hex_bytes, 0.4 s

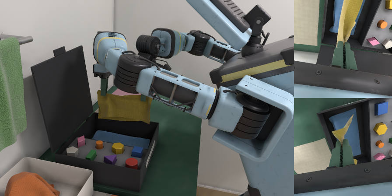R 12 410 939, -3 99 -11, -23 -12 -97, 2. L -152 412 978, -3 99 -12, -21 -12 -97, 2. Base. Camera 629, 2 40 92, 100 -6 0

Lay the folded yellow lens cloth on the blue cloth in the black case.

7D09EA89068A8077FBF5F7C99F28906957F67FEF45800800800
